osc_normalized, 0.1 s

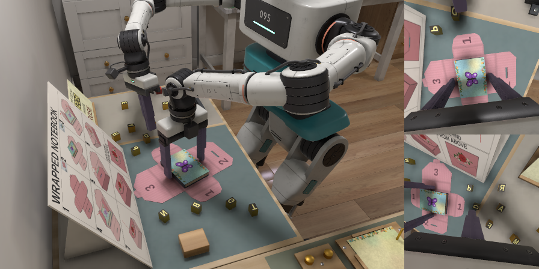R 492 -60 56, -4 23 -97, 15 -96 -24, 0. L 465 112 26, 0 0 -100, -99 -17 0, 102. Base. Camera 787 789 721, -38 -69 -62, -88 48 0

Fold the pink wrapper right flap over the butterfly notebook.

[0.000, 0.000, 0.000, 0.000, 0.000, 0.000, 1.00, -0.002, 0.039, 0.048, 0.001, 0.000, 0.138, -0.60, 0.000, 0.000, 0.000]
